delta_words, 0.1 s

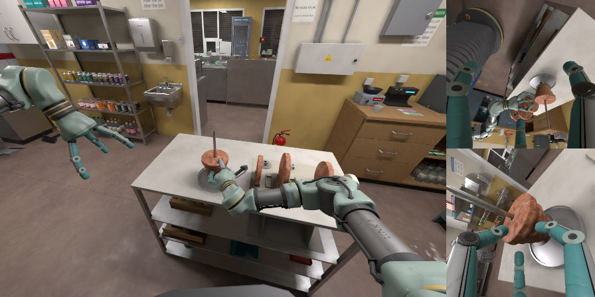R -16 496 547, -25 25 94, 9 97 -24, 55, tips 0 -31 146, 34 16 147, -34 16 147. L -374 317 412, 38 93 1, -63 25 74, 142, tips 0 82 147, 71 -41 147, -71 -41 147. Base. Camera 649, 0 57 82, 100 0 0

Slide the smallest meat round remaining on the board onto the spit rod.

R right 7 up 3 near 24 tipaway 0 close 8t500501500i494500500m506499499 L right 0 B500500500
